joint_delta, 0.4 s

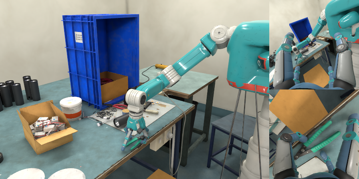R joints 31 39 -17 67 -136 91 -87, 490 -448 5, -2 -1 -100, 6 -100 1, 49, tips 0 -31 112, 97 0 108, 0 31 112, -93 0 112. L joints 46 24 -17 86 -55 89 -126, 412 59 360, -47 -88 -7, -81 40 42, 126, tips 0 73 123, 73 0 123, 0 -73 123, -73 0 123. Torso joints 476. Camera 1141 85 570, -72 -60 -35, -64 77 -1

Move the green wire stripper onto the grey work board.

R502505500482505489485501t500500500i499500500m500501501r497500497
